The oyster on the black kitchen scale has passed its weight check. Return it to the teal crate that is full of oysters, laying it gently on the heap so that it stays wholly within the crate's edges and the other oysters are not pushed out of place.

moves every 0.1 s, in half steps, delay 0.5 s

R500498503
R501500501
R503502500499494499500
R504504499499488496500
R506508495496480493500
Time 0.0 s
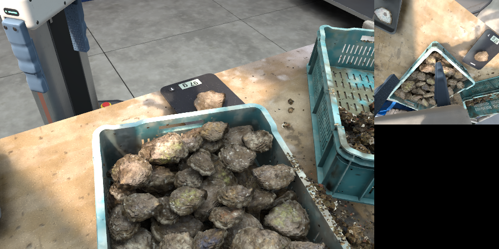C543 R461563359500600500529500596096e403474376

R510512493493472490500
R513514493491466490500
R516518491489458488500
R517522492486452488500
R519526494482446486500
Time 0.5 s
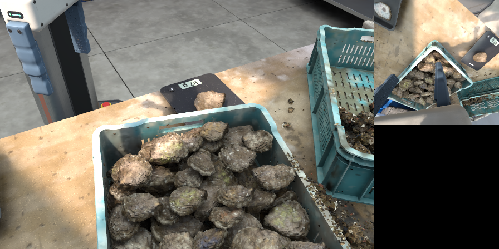C543 R461564358503600499520500598096e402476377

R521528497479442486500
R523530501475438490500
R525532507472434493500
R528534513469430496500
R530536518466428499500
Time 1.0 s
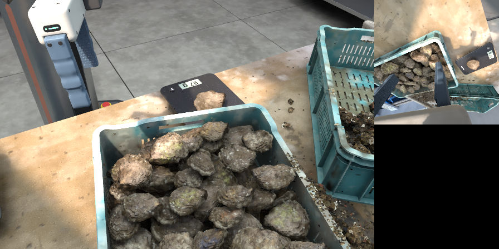C543 R466570356516598492479511597096e398488384

R534536528465428500500
R538534536463428504500
R541530541463428507500
R543526547463428510500
R546524553464430511500
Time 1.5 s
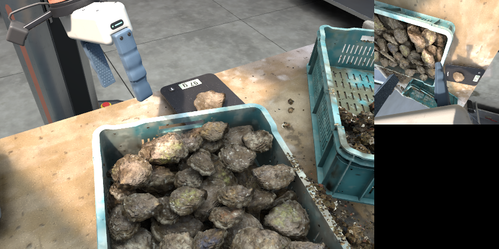C543 R472578357529594483431533565096e398502394

R549520556464434511500
R550514557467436511500
R548508559468440513500
R547504557470446511500
R544502554474452510500
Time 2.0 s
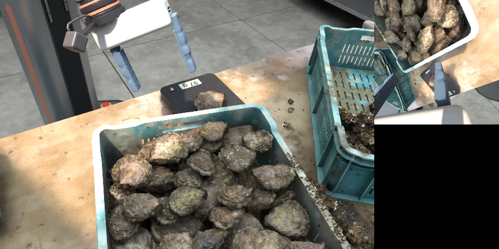C543 R484587370539588474408537486096e406520418

R540498547478456509500
R535496541481464506500
R528496534486472505500
R520498525490480504500
R514498515494488503500
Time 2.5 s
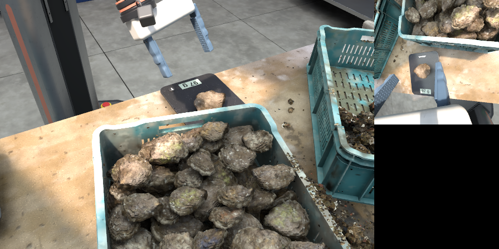C543 R497589385545584470428514432096e416525434

R507498507497494500500
hold
R499500501500500500500
hold
hold
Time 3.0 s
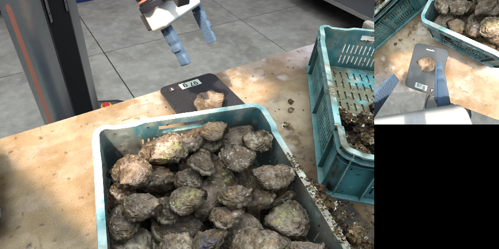C543 R503589393548583470446501416096e420525441

R501504501
R501518501e501518499
R501534501e500536500
R500548503e501544499
R501550501e503542497
R501544501e501540499
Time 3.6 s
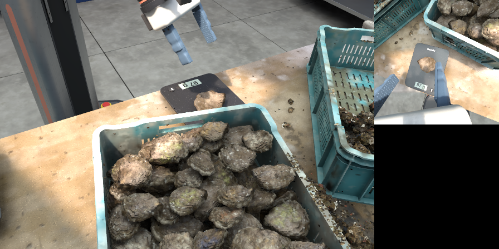C543 R503589393548583471448500415096e421525441

R499538501e499540499
R499538501e499540499
R501538501e500540500
R501532501e499540501
R500518503e496532501
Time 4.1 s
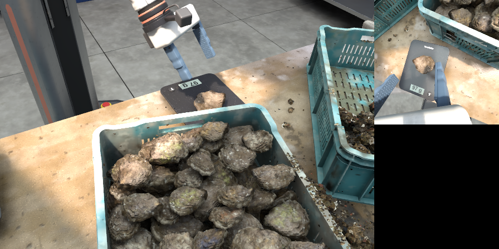C543 R504601393548583471448500415096e421536441

hold
hold
hold
hold
R503502500
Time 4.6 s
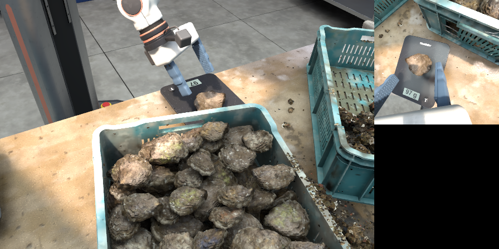C543 R503610393548583471448500415096e421546441

R513516499500496500500
R524530500500494500500
R528542501500492500500
R530546503500490500500
R525542501
R520536501
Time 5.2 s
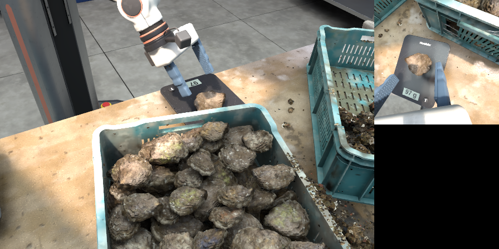C543 R504610393548583471448500414096e422546440

R513526502
R508518503
R506510503
hold
hold
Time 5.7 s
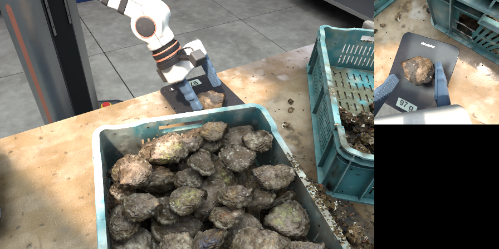C543 R511621393550583474454500411096e431546437

hold
R499500501500500500460
R499500501500500500460
R499500501500500500460
R500500500500500500470
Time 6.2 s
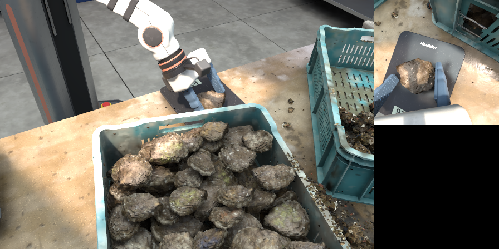C543 R513625393550583474454500411096e436545436

hold
hold
R499490499499500501500
R497472494
R499448487
R499428482500504500500
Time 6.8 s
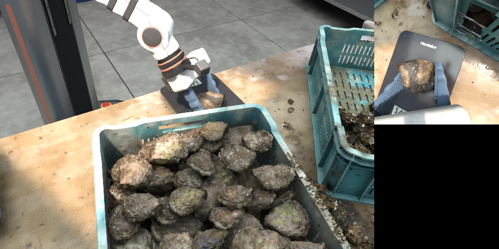C543 R513625393550583474454500411072e436545436

R498416474500508500500
R497410467499514499500
R498412456499516499500
R495420442497516500500
R495436426497516500500
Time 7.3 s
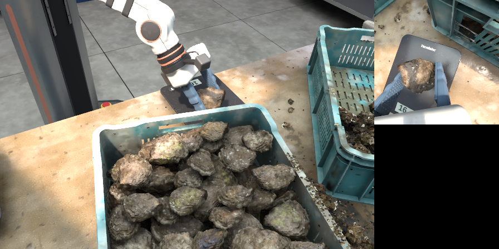C543 R513617391550583474454500411072e431546436

R494454413499516499500
R494470411499514499500
R494486416499512499500
R495494429499510499500
R494498443499510499500
